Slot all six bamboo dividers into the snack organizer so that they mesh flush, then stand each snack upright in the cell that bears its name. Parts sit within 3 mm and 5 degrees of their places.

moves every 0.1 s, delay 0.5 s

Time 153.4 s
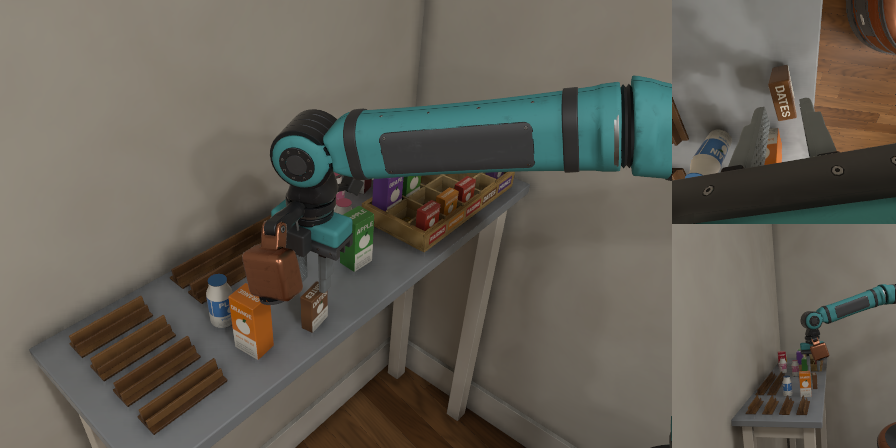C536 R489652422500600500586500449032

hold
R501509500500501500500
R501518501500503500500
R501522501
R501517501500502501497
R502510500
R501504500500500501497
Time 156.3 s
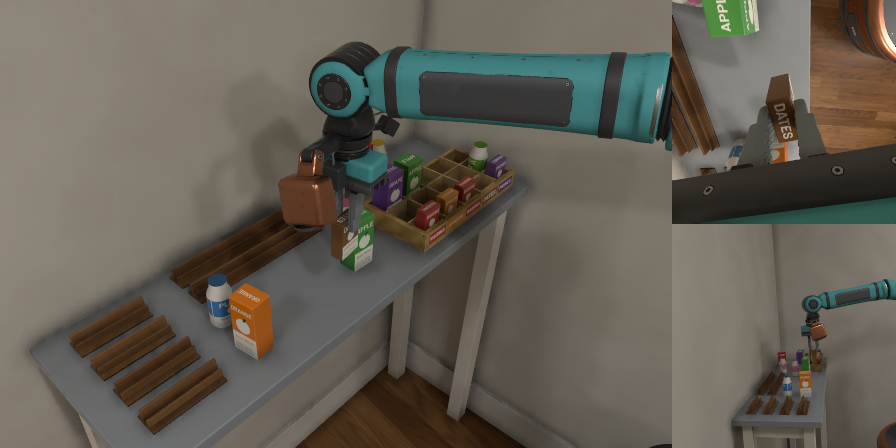C536 R505633440499600499582500443021

R546497548
R546497548501503500500
R546497548500503499500
R546497548500503499500
R545498548500503499500
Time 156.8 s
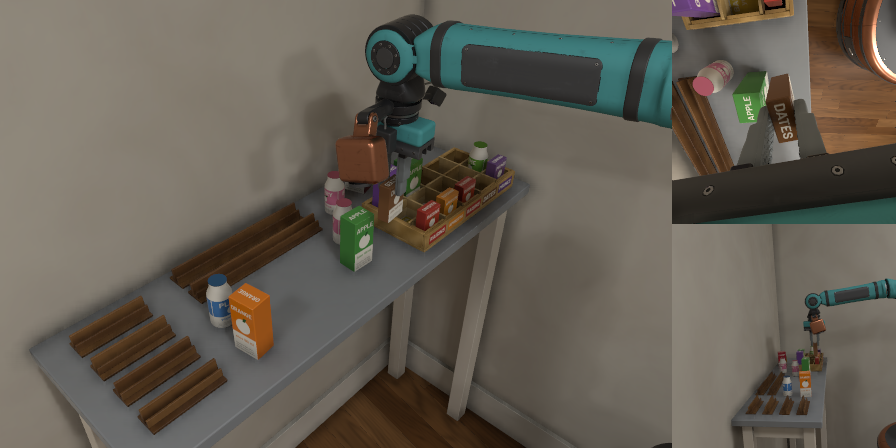C536 R525631461499600499580500440021

R545498547501503499500
R545500547501503499500
R545503547501503500500
R543509546501503500500
R541514544
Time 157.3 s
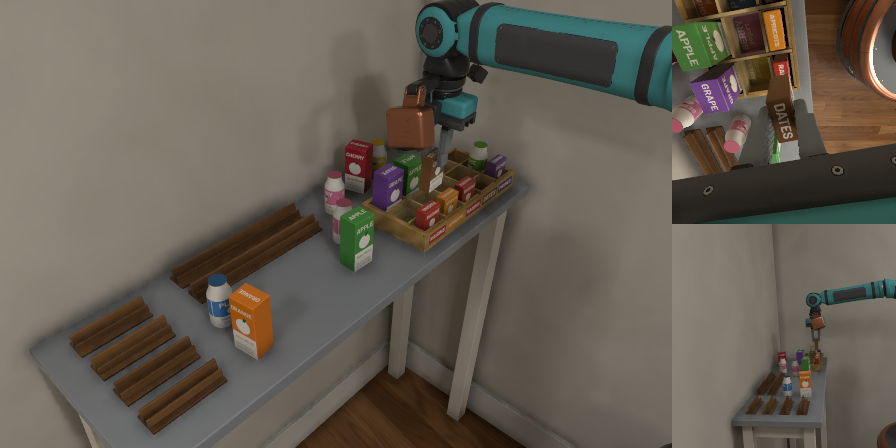C536 R545630483499600499577500437021

R535525537501502499500
R528534529500502499500
R517535517
R508529507
R502516501
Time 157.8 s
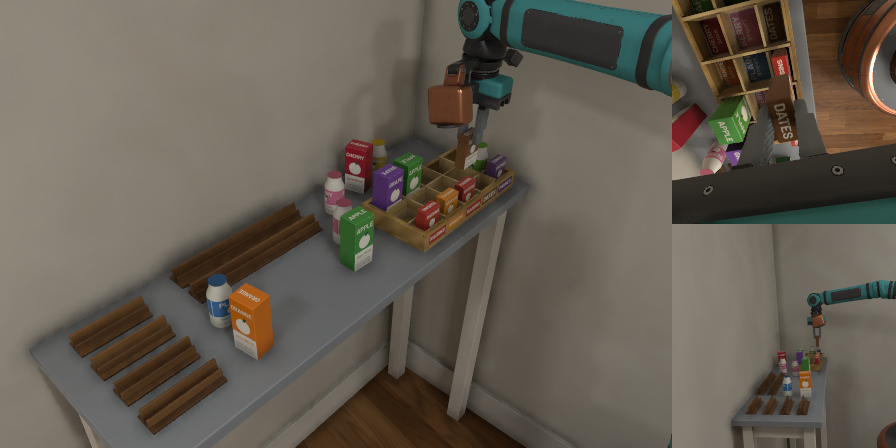C536 R564632504499600499575501433021

R500506499
hold
hold
hold
hold
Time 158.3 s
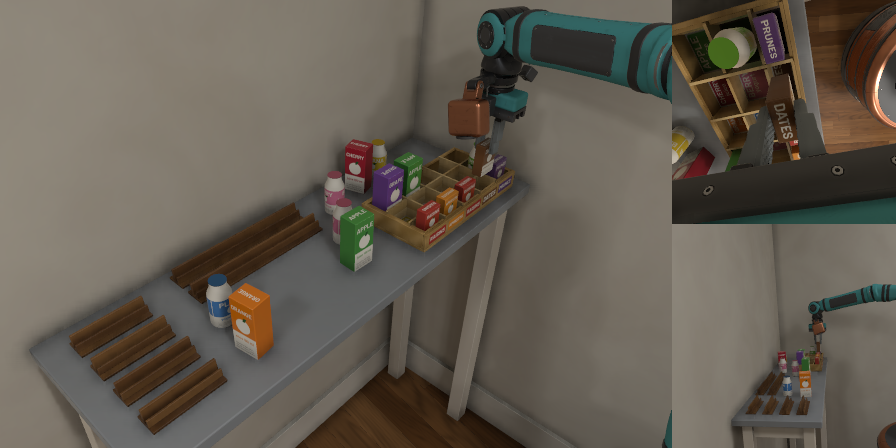C536 R573645514499600499573500432021

hold
R499499498
hold
hold
R500498499
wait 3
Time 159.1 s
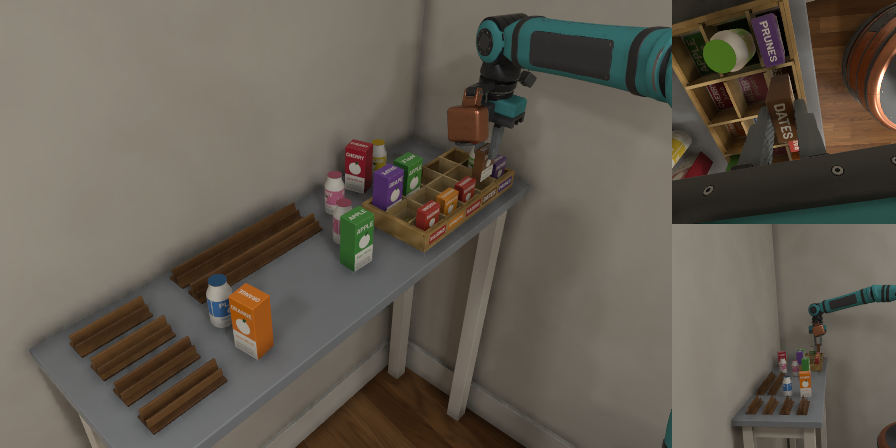C536 R573646513500600499573500432021

R500511499
R501522499501500500500
R500529500
R501526499
R500520499
R500514499
R500508499
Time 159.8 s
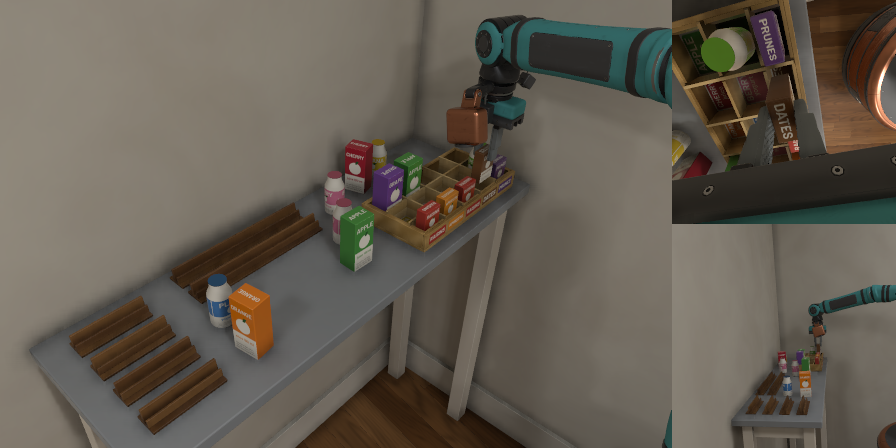C536 R573649513500600500573500432021

R500504499
hold
R500500499500500500511
hold
hold
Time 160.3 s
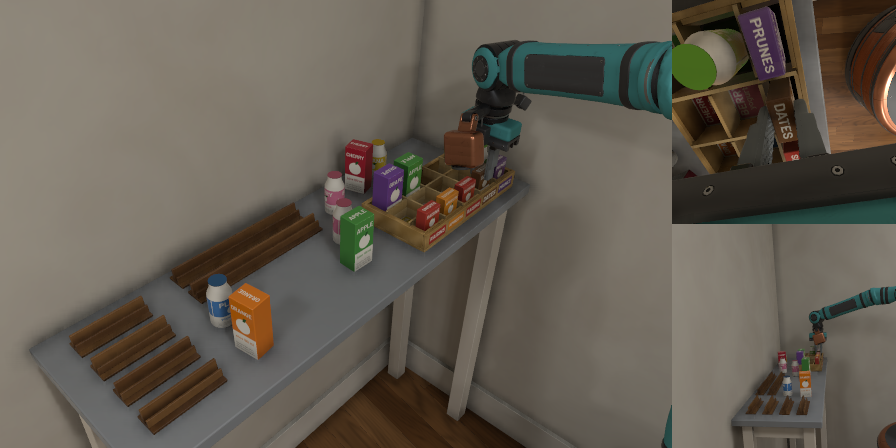C536 R573659513500600500573500432021

hold
hold
hold
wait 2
R499487500
R496474501500499500500
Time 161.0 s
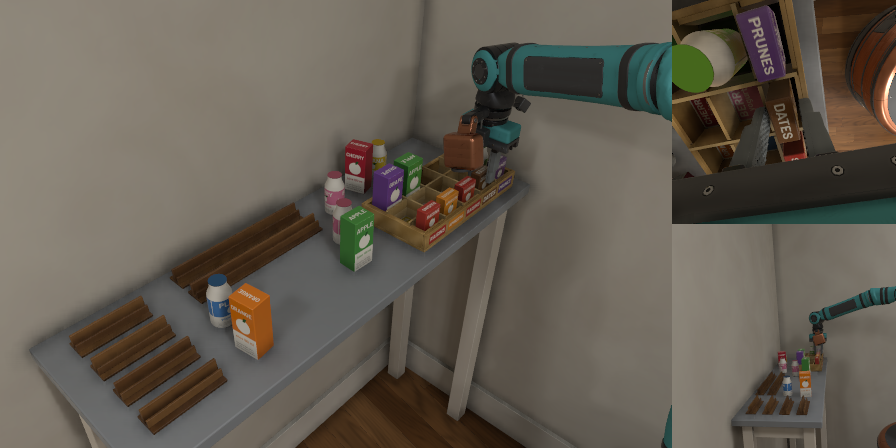C536 R573659513500600500573500432032

R484463503501498500500
R470461505502496499526
R455469508503494498500
R446479510504493498500
R442487511504492497500
R440490511505492498500
R440491511505492498500
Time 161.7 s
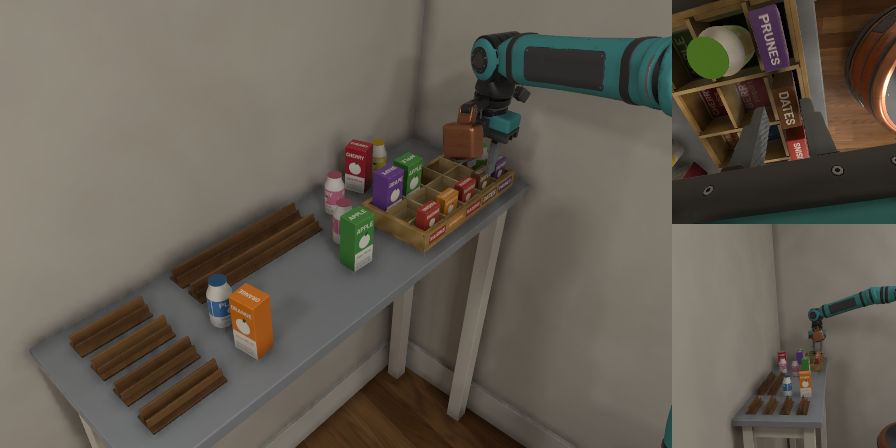C536 R569650514500600501574501433032

R440491511504492498500
R440491512504491497500
R441493512504491497500
R443495511504492497500
R448498510504493498500
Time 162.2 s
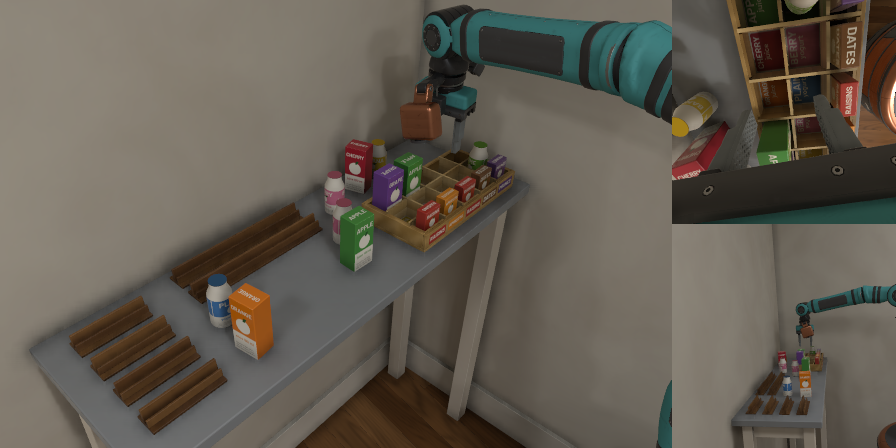C536 R545643519503600507581501442058

R461503507503495499500
R476508504502497499500
R489507502
R497503501500499500500
hold
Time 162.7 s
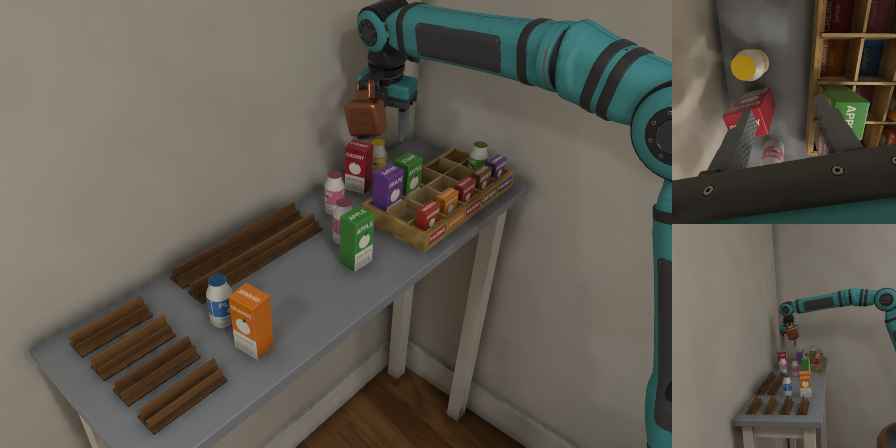C536 R519640524507599513588500453058

hold
hold
hold
hold
hold
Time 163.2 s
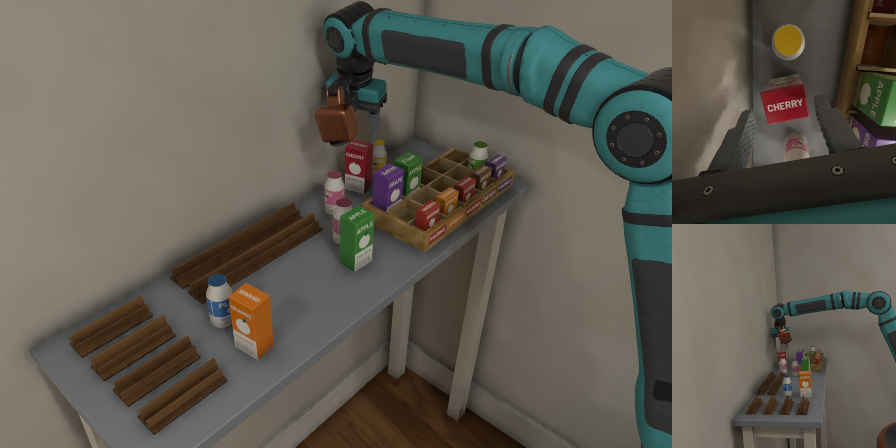C536 R509642526508598516590500456058

R502499500
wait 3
R502510500
R503521501500501500500
R503526501
R502521500501501500497
R501512499
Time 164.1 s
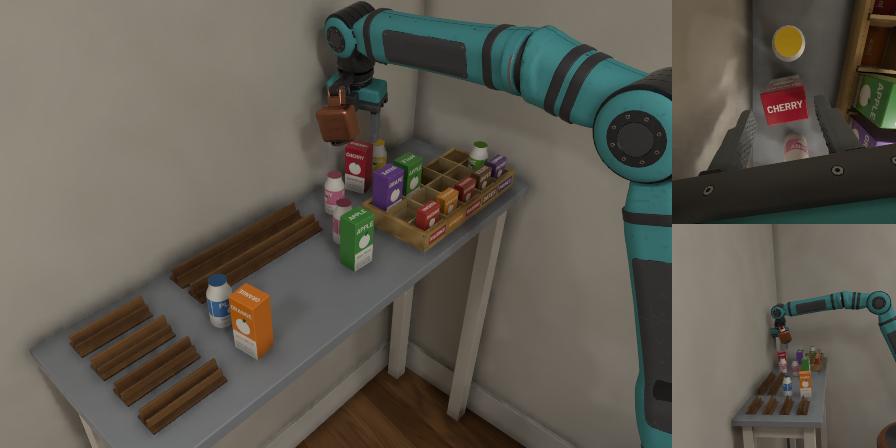C536 R510643526508599515590500456058

R501505499500500501497
hold
R501500500500500500497
hold
R501499499500500500497
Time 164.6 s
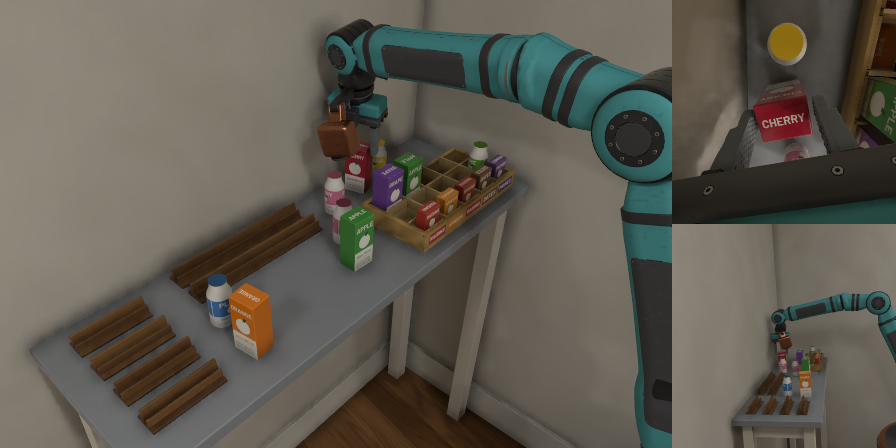C536 R510652526508598516590500455055

hold
R501499499500500500497
hold
R501499500500500500497
hold
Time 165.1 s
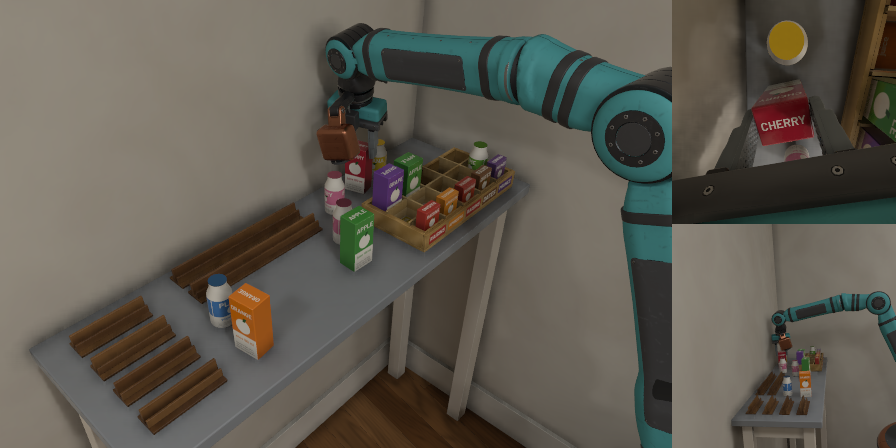C536 R510652526508598516590500456048

hold
R501485500
R501469499500500500497
R503449499500502501500
R505439499500505501500
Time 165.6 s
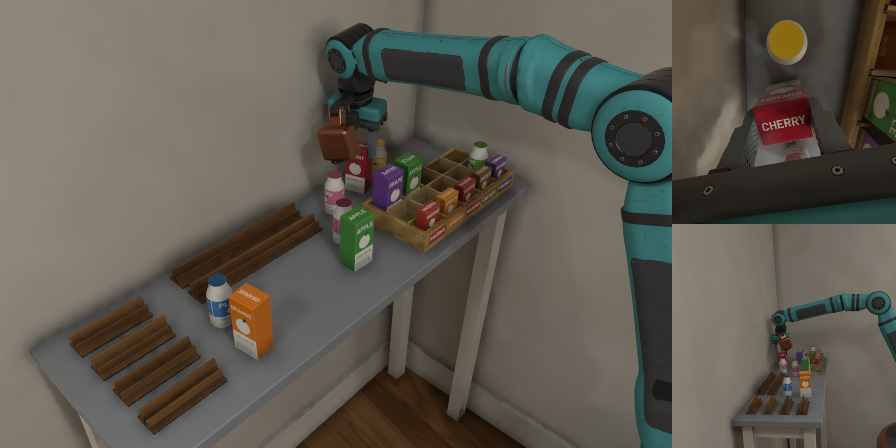C536 R510652526508598516590500456047

R510441500500511501500
R514450501499516502500
R518468501499520502500
R520483501499522502500
R521494501499523502500
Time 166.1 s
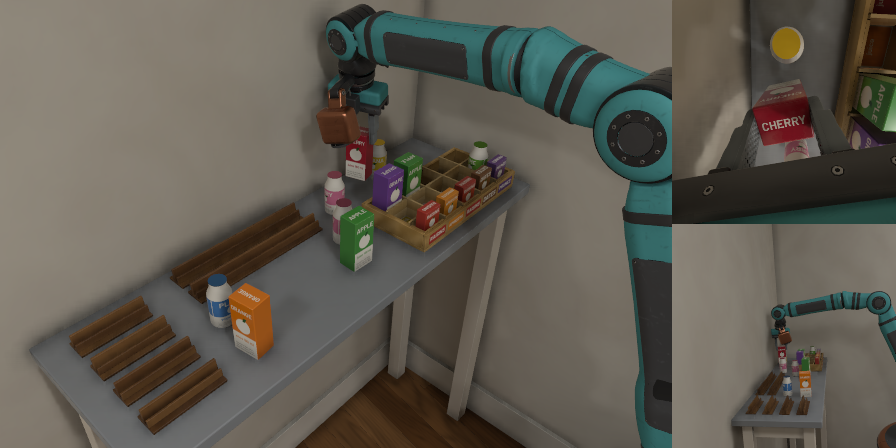C536 R511638526508599515589500453047

R521497501499523502500
R521498501499523502500
R520498500499522501500
R520498500499522501500
R520498500499522501500
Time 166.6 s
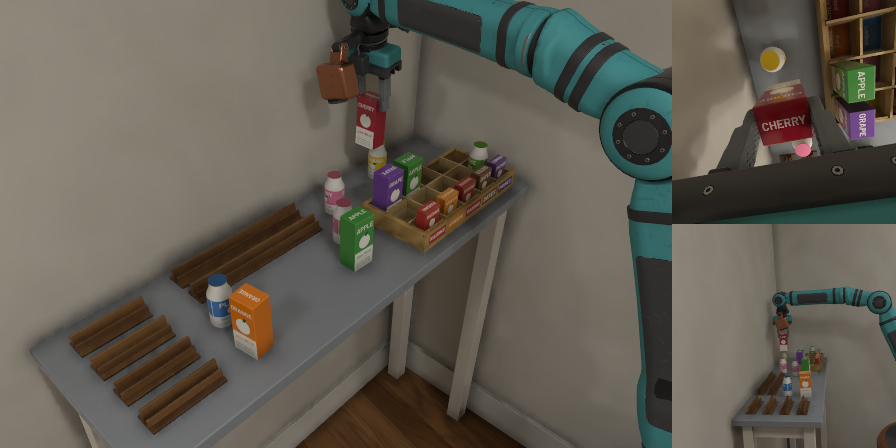C536 R518625527509599511571501430047

R520498500499523501500
R520499501499523500500
R520499501499523500500
R520499501499523500500
R520498500499523500500
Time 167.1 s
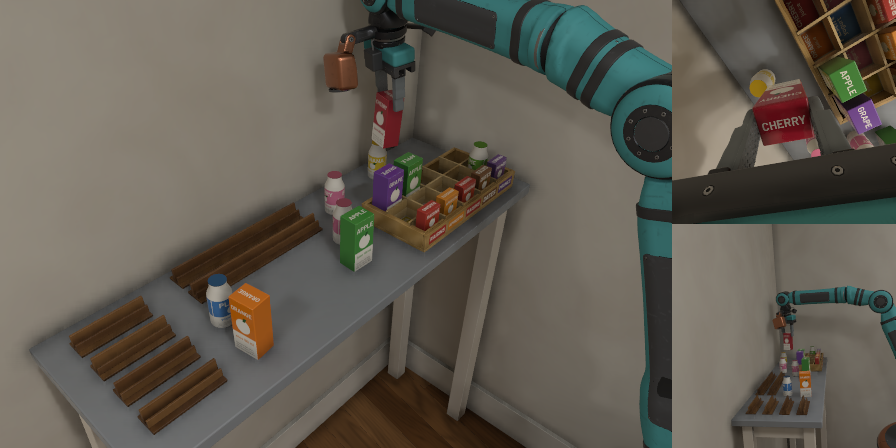C536 R527625527510599506542501409047

R520497500499523500500
R520497500499522499500
R520498500499522499500
R520498501500522498500
R520498501500523498500
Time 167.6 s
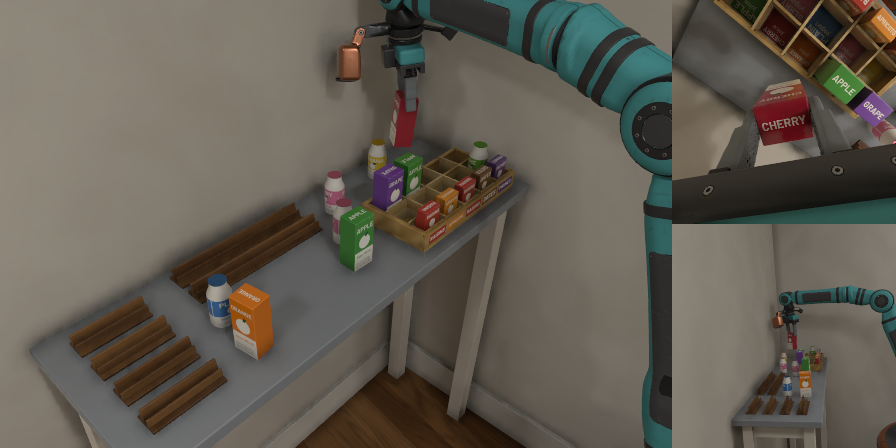C536 R535625528511599500507500400047

R520498500500523498500
R520499500499523498500
R520501500499522498500
R519505501499522498500
R518515500500521497500
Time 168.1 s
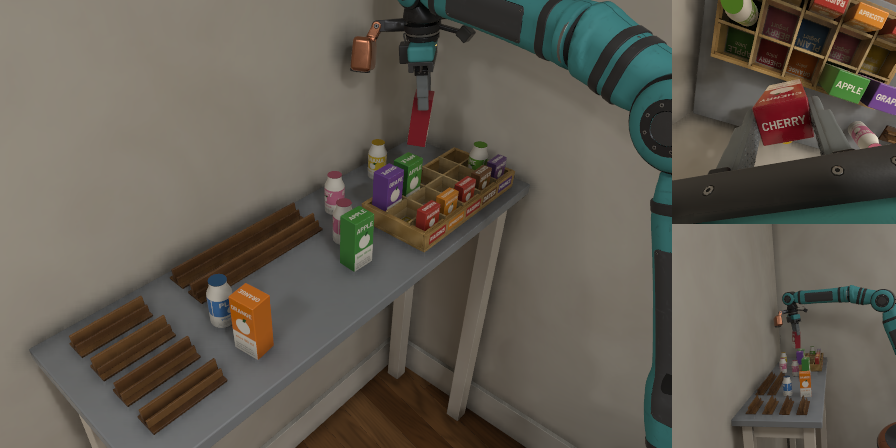C536 R544625529512599495472499404047

R517523500500518497500
R511528500500512498500
R505525500
R501516499500502500500
hold
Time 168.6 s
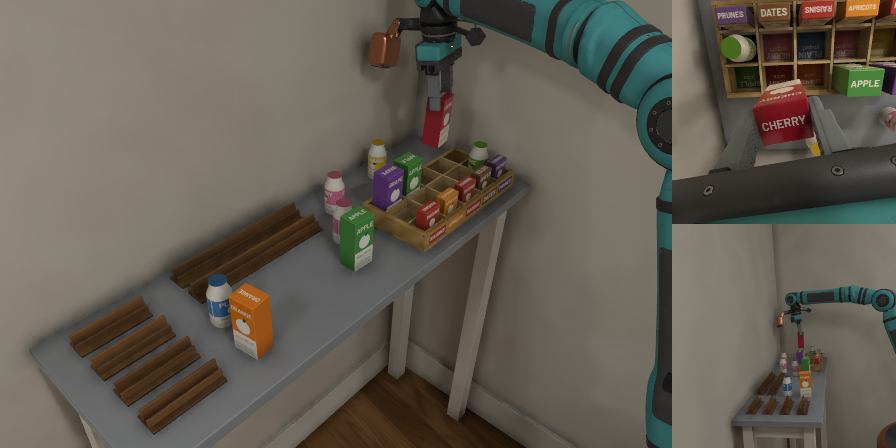C536 R552627529512599490441499419047

R501500499
hold
hold
hold
hold
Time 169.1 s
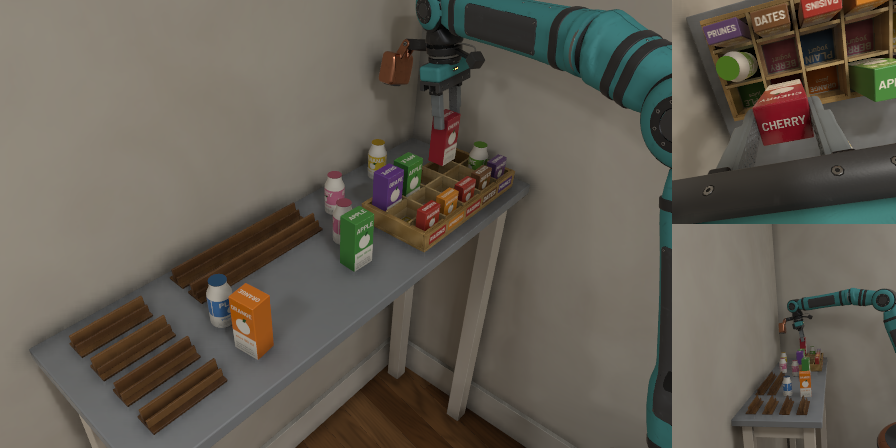C536 R555637530513598488432500426047

R499498498
hold
hold
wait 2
R501510499
R501521499
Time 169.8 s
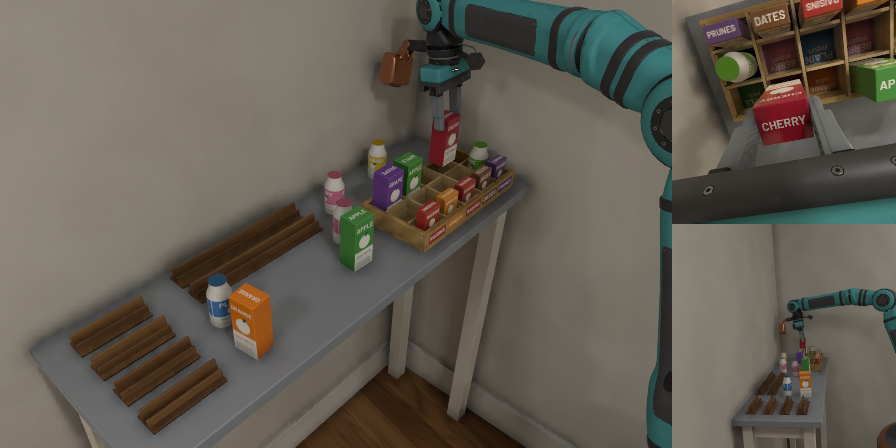C536 R555637529513599488432500426047

R501528499
R500526499
R500520499
R500514499
R500507499
R501503499
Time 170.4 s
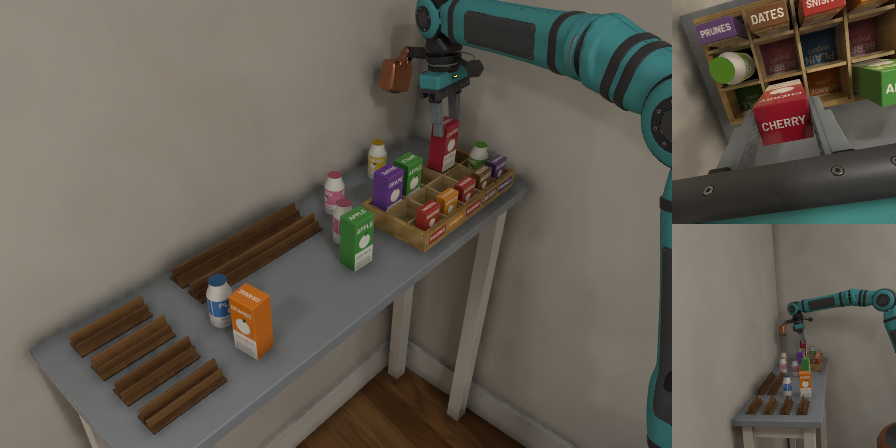C536 R555644529513598488432500426047

hold
R501500499500500500511
hold
hold
R500499499
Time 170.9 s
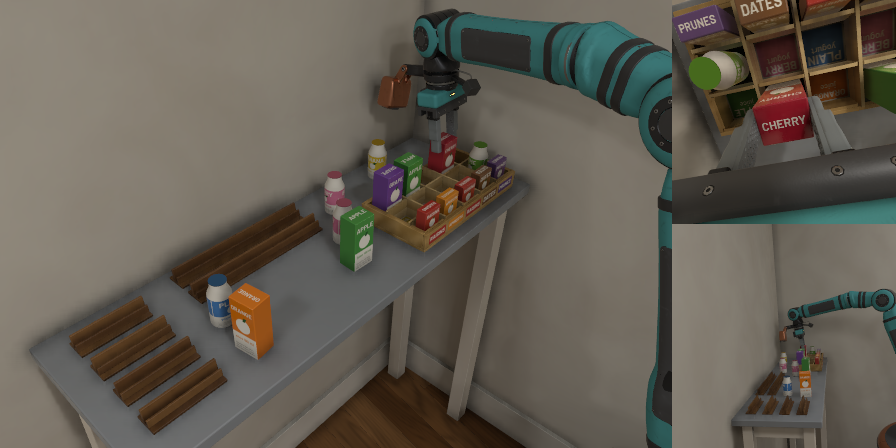C536 R555650529513598488432500426047

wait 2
R499484498
R497469495
R491455486
R483453476501499501490
R474462464501499502500
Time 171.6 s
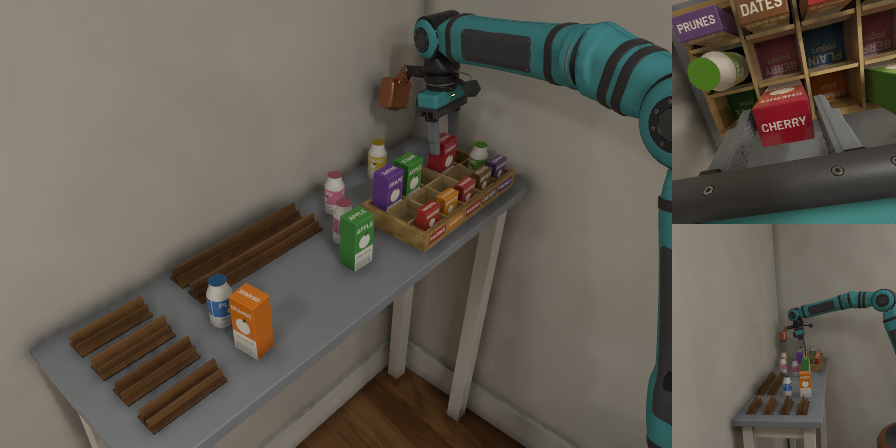C536 R555651529513598488432500426058

R467475455501499502500
R464490449501499502500
R462499447501498502500
R462502447501498502500
R462503447501498502500
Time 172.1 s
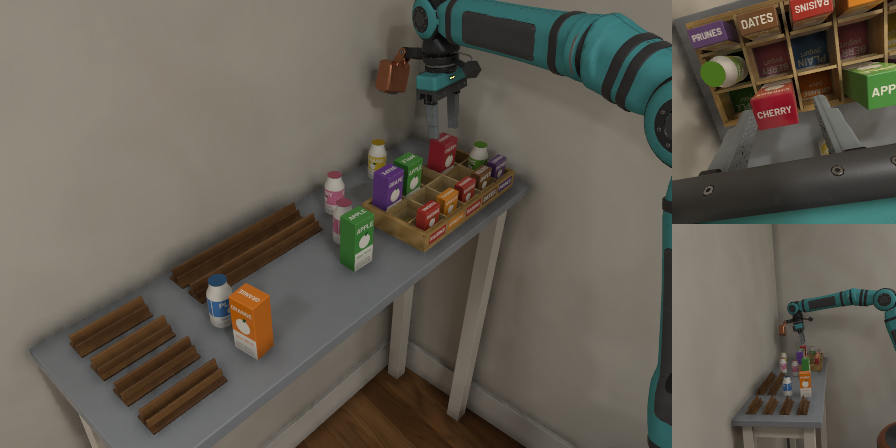C536 R551636524512599489433500426048

R462504448501499502500
R462504448501499502500
R462504447501499502500
R462503447501498503500
R462503447501498503500
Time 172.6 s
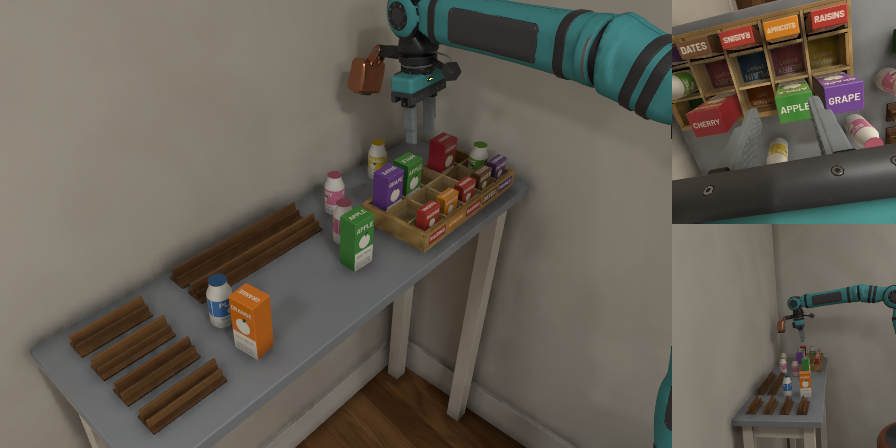C536 R535633502510599491435500424048

R462503448
R462504448501499502500
R462504448501498502500
R462503447501498503500
R462503448501498503500
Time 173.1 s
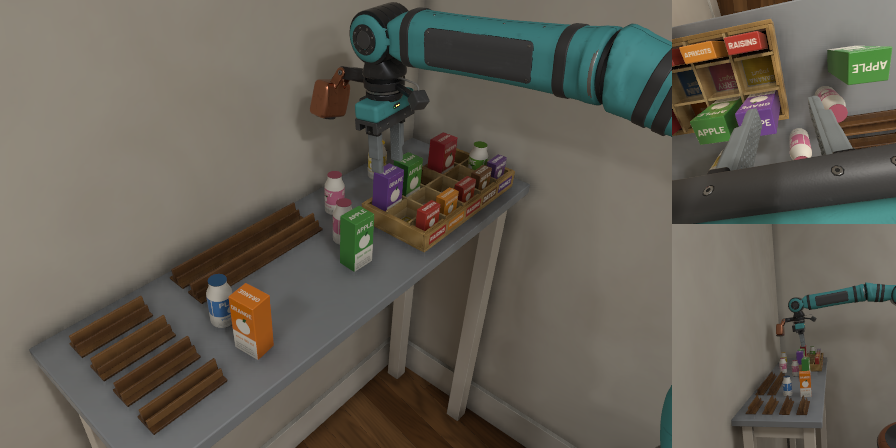C536 R518635478508600494437500423048

R463503448
R463503448501499502500
R462503448501499502500
R462503447501498502500
R462504448501498502500
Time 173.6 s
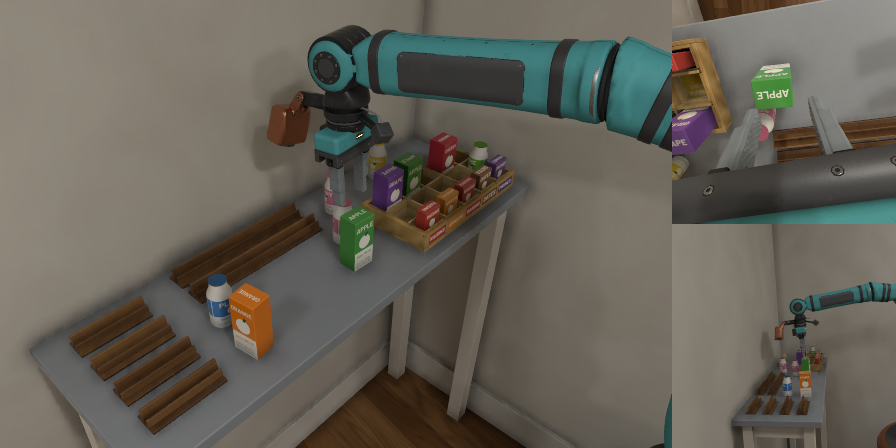C536 R500637455505600496439500421048

R463504448501498502500
R463503449501499503500
R466503452501499503500
R473505461
R481507473500499501500
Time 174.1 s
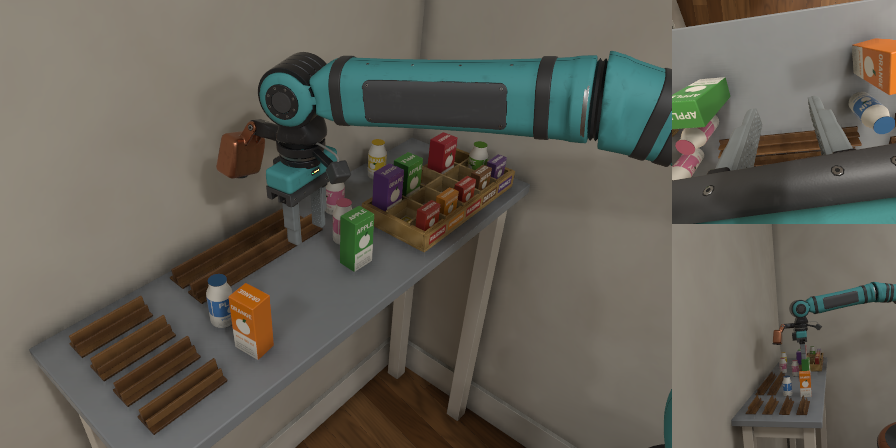C536 R483639432503600498441500420048

R490504486
hold
hold
hold
hold
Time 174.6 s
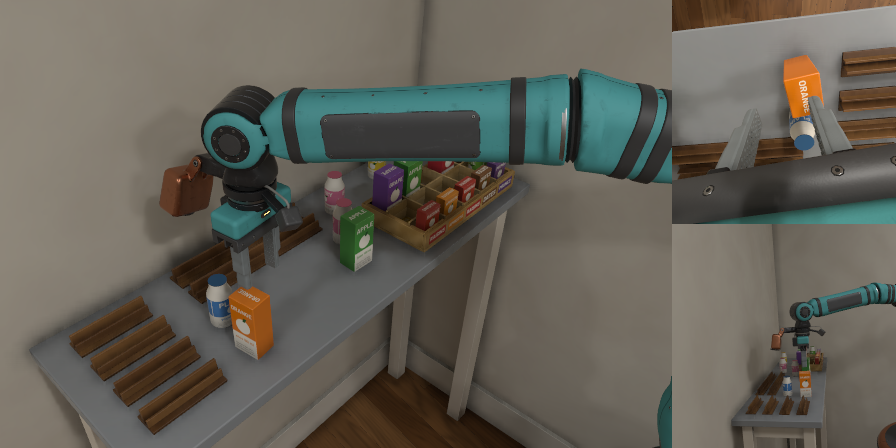C536 R468642411500600500442500418048

hold
R502499500
hold
hold
R502498500
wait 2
R502510500
R502521501500501500500
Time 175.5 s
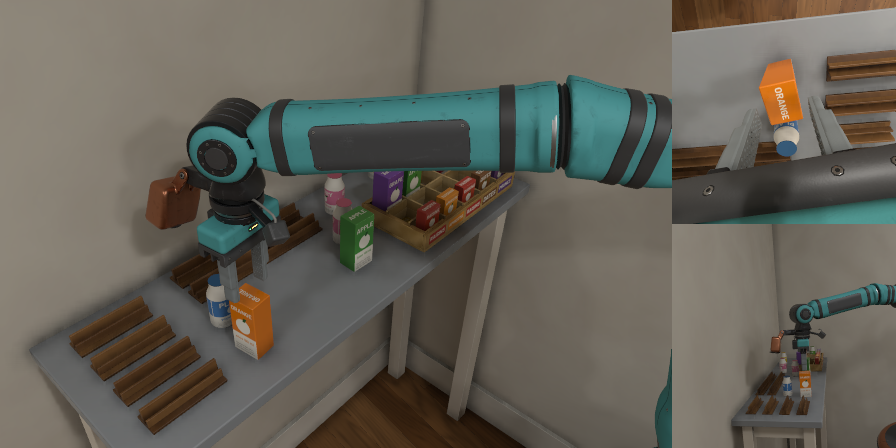C536 R466643409500600500443500418048

R502525501
R501520500500500500497
R501511499
R501506499
R501501500500500500497
hold
R501499500500500500497
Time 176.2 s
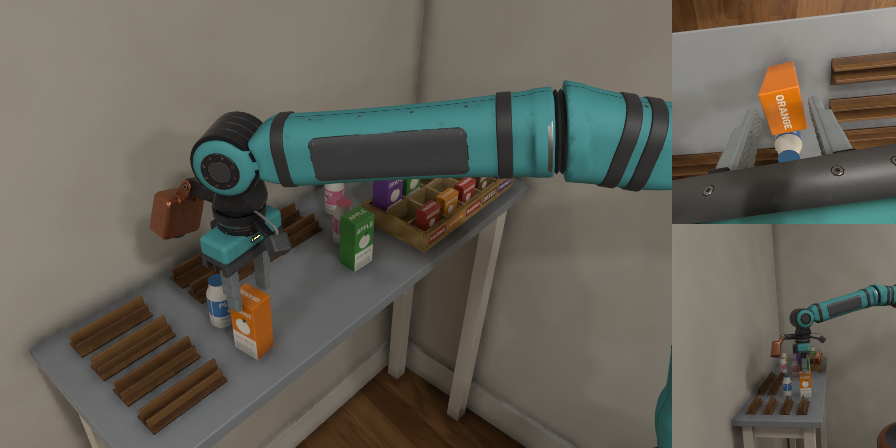C536 R467650409500600500442500419048

hold
R502499500500500501497
hold
R501498500500500500497
R501498499
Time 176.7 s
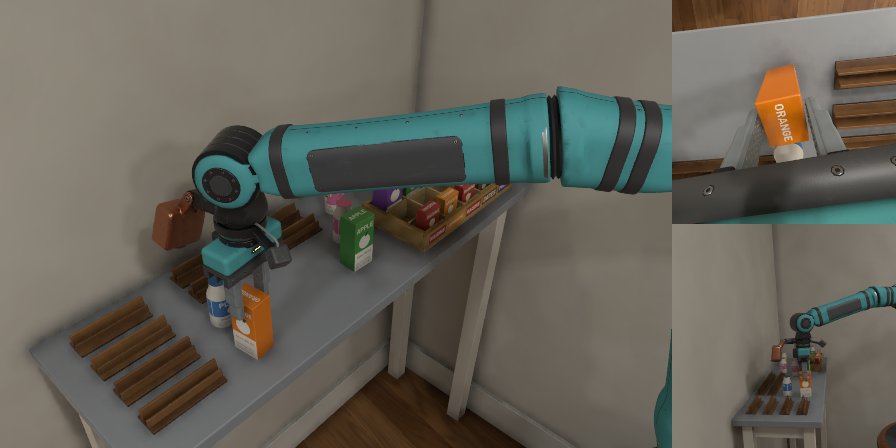C536 R467652409500600500442500418039

R501498499500500500497
hold
hold
R501485500
R501470500
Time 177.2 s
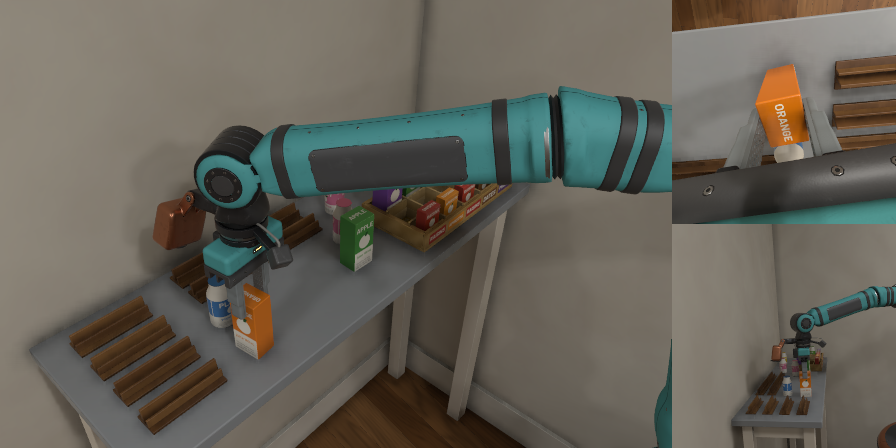C536 R467652409500600500442500418037

R501452500
R502442500
R503435503501499500500
R507435508501497500500
R516443520500493500500
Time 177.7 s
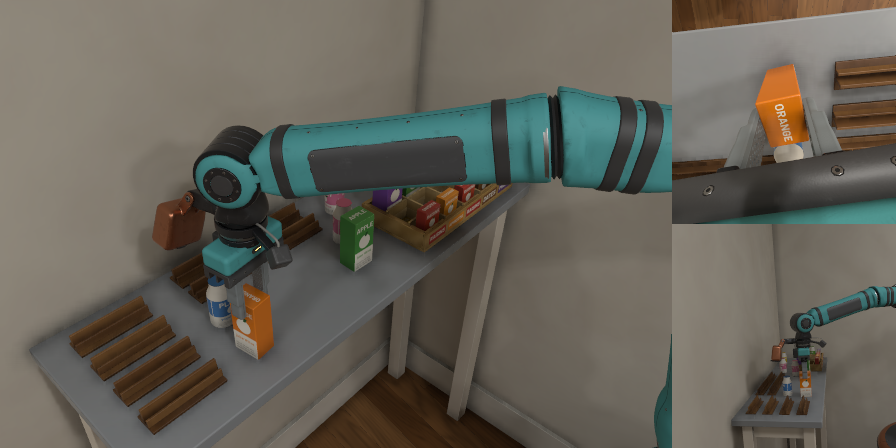C536 R467650409500600500442500418037

R525454532500488500500
R533470543500484500500
R537484548500481500500
R538494551500480500500
R539497553500480500500
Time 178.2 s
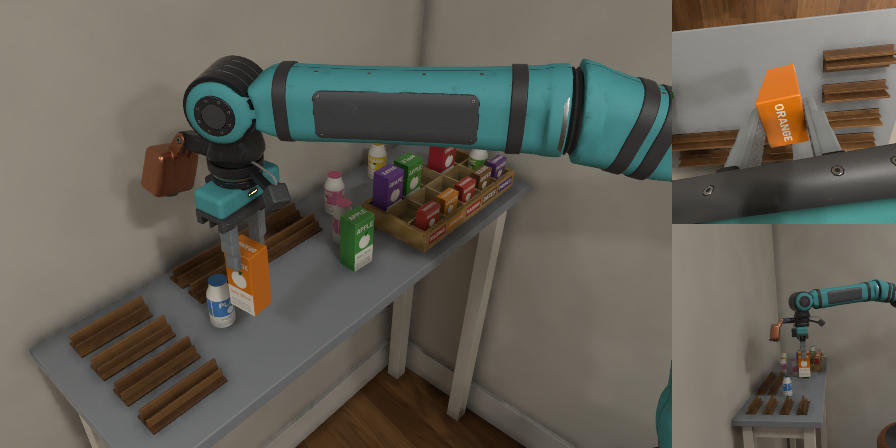C536 R468625411500600501444500417037

R540498553500480500500
R540498553500480500500
R540498553501480500500
R540498553501480500500
R540498553501480500500
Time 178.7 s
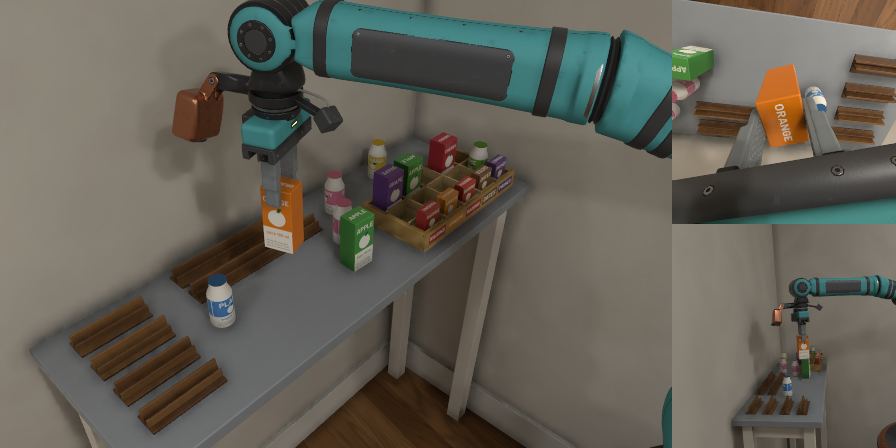C536 R482615431500600500468500405037

R539499553500480499500
R539499553500480499500
R539499553500479499500
R540498553501479500500
R540498553501480500500
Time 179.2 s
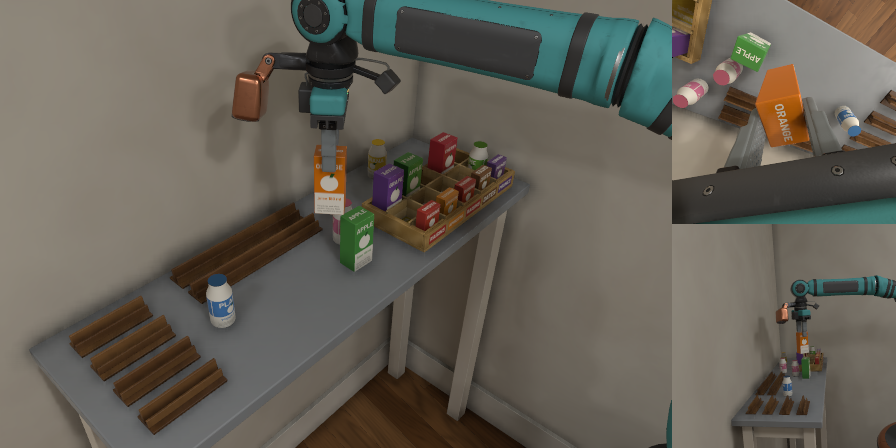C536 R499615455499600500498500400037

R540498553500480500500
R539499553500480500500
R539499553500480500500
R539498553501480500500
R539499553501480499500
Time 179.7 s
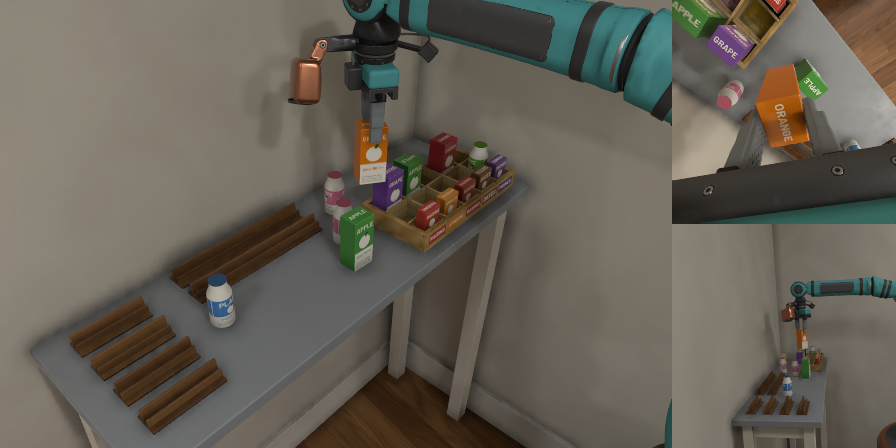C536 R516615479500600500530500405037

R538501551501480499500
R532514543500483499500
R524530533500488500500
R514543519500493500500
R506549508
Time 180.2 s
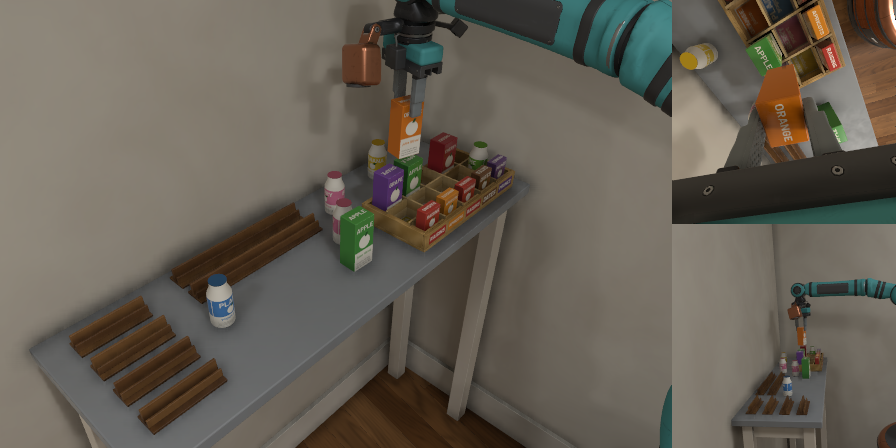C536 R533615503499600499558500419037

R501542501
R500531499
R500516499
hold
hold
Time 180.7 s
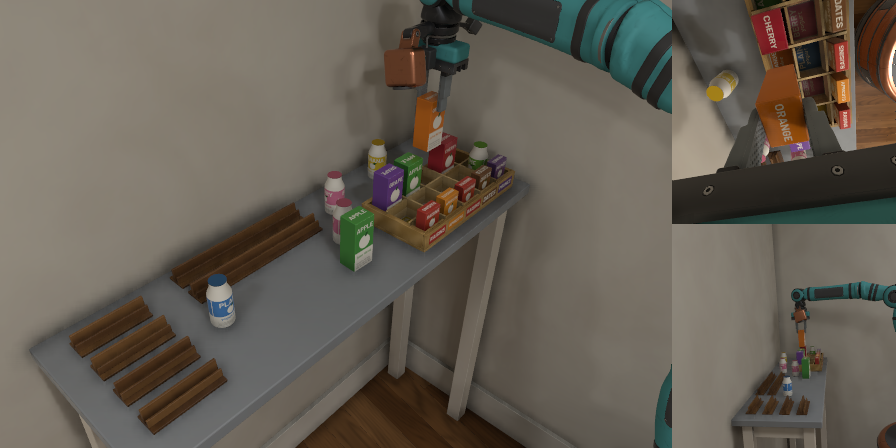C536 R544626519500600499574500432037

hold
hold
R501499499
R501505499
R501516499
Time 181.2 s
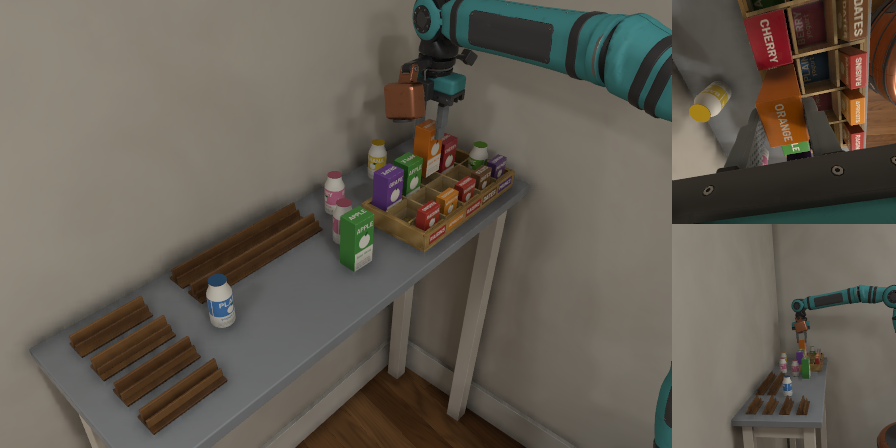C536 R544637519500600500574500433037

R500525499
R500527499
R500523499
R501516499
R501510499
R501505499
R500502499501500500500
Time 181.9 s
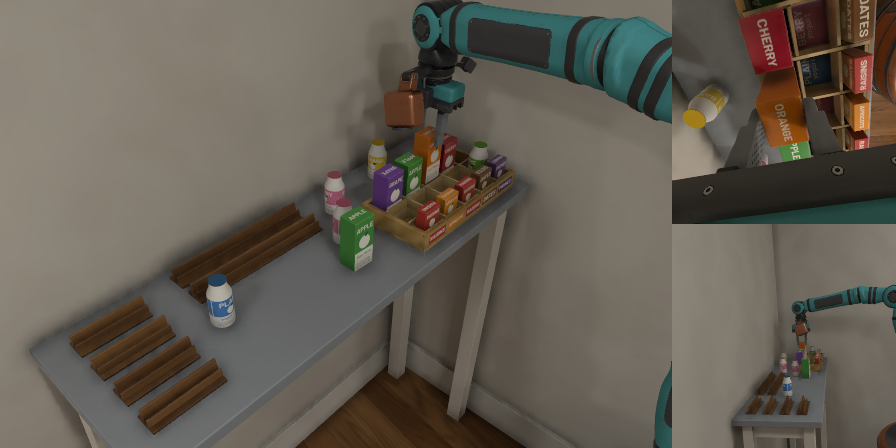C536 R544644519500600500574500432037

hold
R500501499500500500511
hold
hold
hold
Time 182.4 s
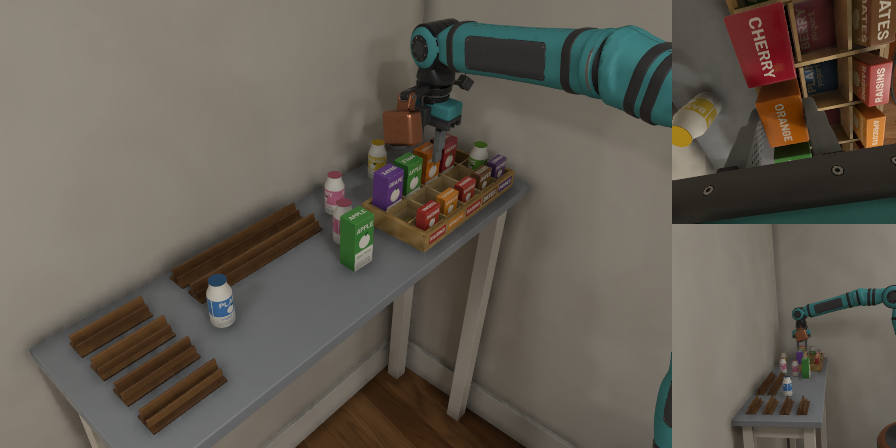C536 R544650519500600500574500432037

R501498499
hold
hold
hold
hold
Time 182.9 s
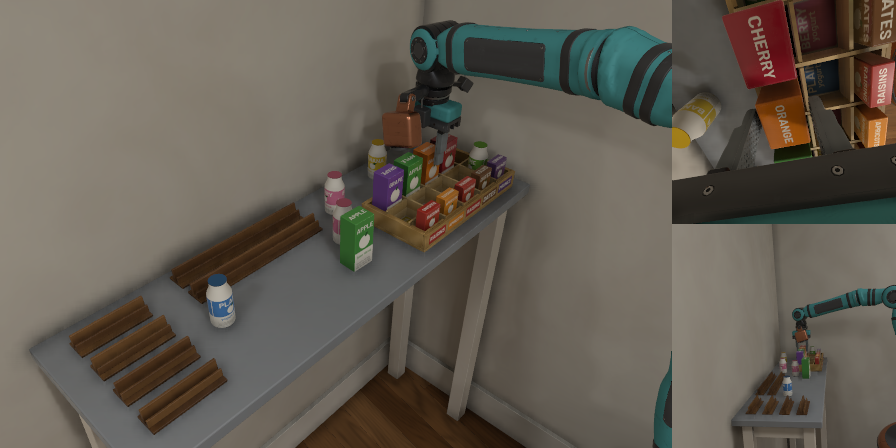C536 R544651519500600500574500432048

R500499499
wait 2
R500485498
R498472495
R491461484501500499500
R482462471502500498500
R473474458503501497500
R468488450503501497500
R466499446503501497500
R465503446503501497500
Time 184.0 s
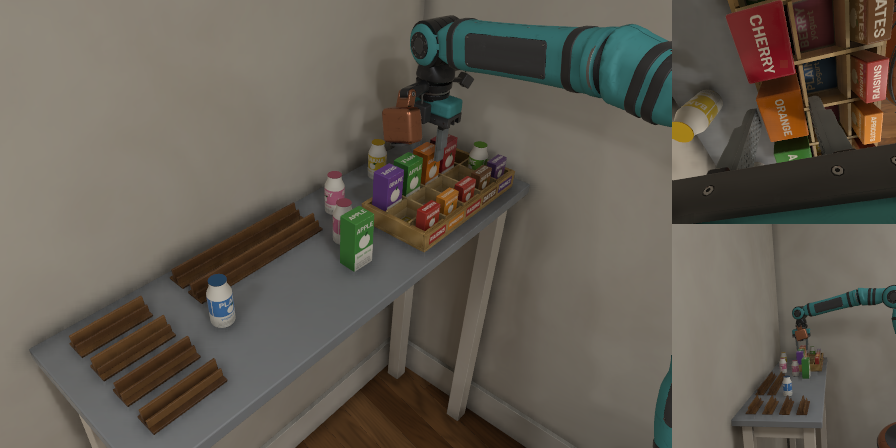C536 R544645518500600500574500432048

R465503445503501497500
R465504445503501497500
R465504445503501498500
R465503446503501498500
R466503447503501498500
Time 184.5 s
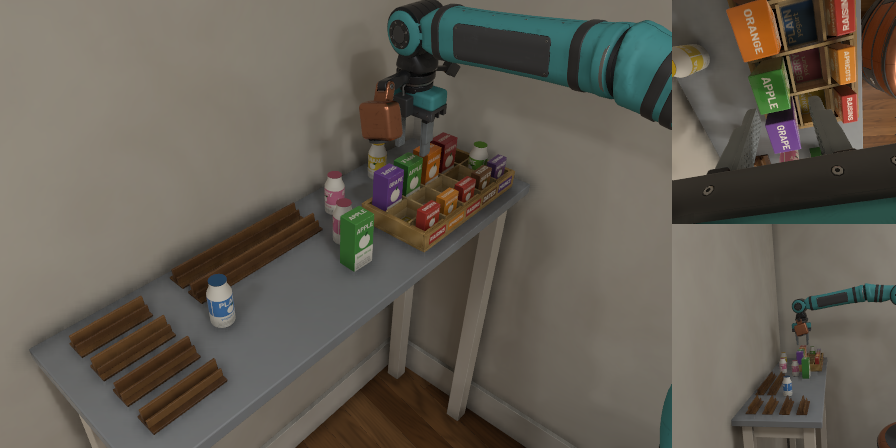C536 R531638498505600504573500432048

R468504450503501498500
R475505460502501498500
R482506471
R491505485500500499500
hold
